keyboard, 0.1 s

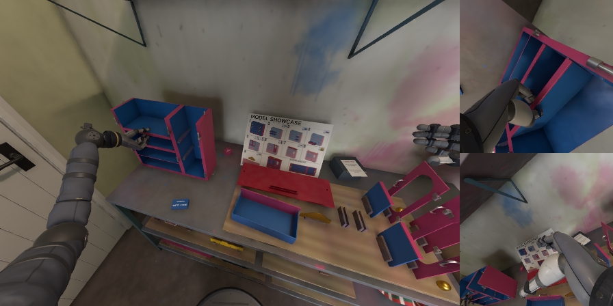R 376 182 222, -77 33 54, 59 4 81, 96, tips 15 -12 123, 21 106 124, 4 106 125, -13 107 122, -28 104 102. L -379 410 591, 60 -6 80, 7 -99 -13, 0, tips 15 -39 124, 22 -52 125, 7 -51 125, -10 -43 55, -22 -42 51. Base. Camera 1493, 0 68 73, 100 0 0

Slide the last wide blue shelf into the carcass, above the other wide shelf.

L> w1
